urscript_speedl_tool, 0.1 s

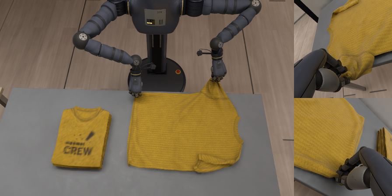R -99 1342 760, 0 100 0, -5 0 -100, 0, tips 15 39 126, 21 52 126, 4 54 126, -13 47 122, -28 49 109. L 353 1288 823, 0 100 0, -22 0 97, 0, tips 17 -40 125, 23 -54 127, 4 -51 125, -12 -47 122, -28 -49 110. Base. Camera 2179, -3 88 48, 100 4 0

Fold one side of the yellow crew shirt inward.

speedl(in_tool([-0.008, -0.006, -0.001, 0.00, 0.00, 0.00]), a=5) # right
rq_move(255) # right
set_thumb([0.000, 0.000, 0.000]) # right
set_index([0.000, 0.000, 0.000]) # right
set_middle([0.000, 0.000, 0.000]) # right
set_ring([0.000, 0.000, 0.000]) # right
set_little([0.000, 0.000, 0.000]) # right
speedl(in_tool([0.004, 0.028, 0.021, 0.01, 0.02, 0.28]), a=5) # left
rq_move(255) # left
set_thumb([0.000, 0.000, 0.000]) # left
set_index([0.000, 0.000, 0.000]) # left
set_middle([0.000, 0.000, 0.000]) # left
set_ring([0.000, 0.000, 0.000]) # left
set_little([0.000, 0.000, 0.000]) # left
set_base([0.000, 0.000, 0.00])
